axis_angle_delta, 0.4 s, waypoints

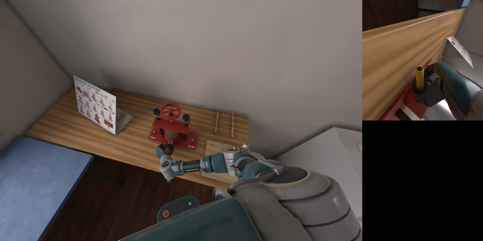R 454 -54 43, 61 -61 -51, 55 79 -28, 44, tips 13 16 124, 23 75 125, 7 76 125, -10 40 61, -21 39 55. Base. Camera 119 -26 839, 53 -18 -83, -33 -94 0

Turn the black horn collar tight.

position: -0.1 -0.2 -0.3; rotation: 0.83 -0.56 0.02 38.2; gripper: 2.9; thumb: 0.5 1.7 -0.3; index: -0.1 -0.9 -0.1; middle: 0.0 -0.8 -0.2; ring: 0.0 0.1 -0.5; little: 0.0 0.1 -0.3
base: 0.0 -0.1 0.0
